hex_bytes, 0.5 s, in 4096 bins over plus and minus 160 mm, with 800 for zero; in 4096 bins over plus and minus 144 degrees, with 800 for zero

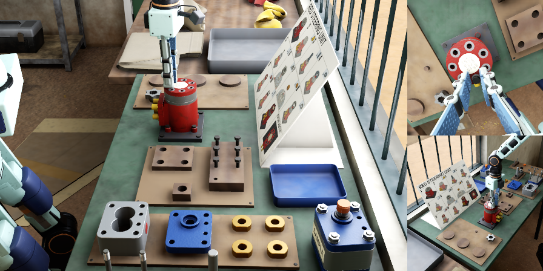R -95 558 1158, -1 100 0, -21 0 -98, 19. Base. Camera 1527, -1 53 85, 100 2 0

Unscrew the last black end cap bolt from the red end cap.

7FF8018018017FF817EFB800800800
